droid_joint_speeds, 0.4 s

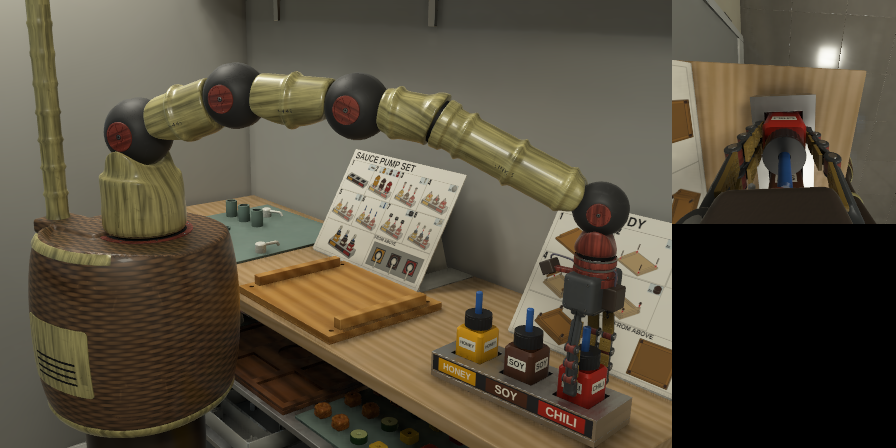R joints 77 70 11 33 0 66 25, 216 -815 84, 0 1 -100, -98 21 0, 61. Torso joints 345. Base. Camera -937 -1148 664, 78 56 -28, 58 -82 0

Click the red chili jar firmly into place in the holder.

[0.00, 0.00, 0.00, 0.00, 0.00, 0.00, 0.00, 0.64, 0.000, 0.000, 0.000, 0.000]
